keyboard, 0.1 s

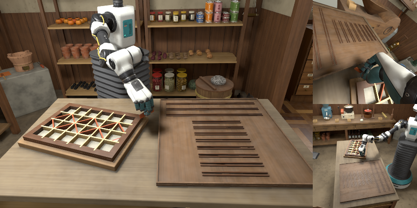R -52 454 740, 8 99 12, 63 4 -78, 0, tips 15 39 125, 21 55 125, 5 54 124, -9 38 59, -21 38 54. Base. Camera 531, -1 50 87, 100 3 0

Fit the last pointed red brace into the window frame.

> f1 s1 x1 B 11 -16 -1.7
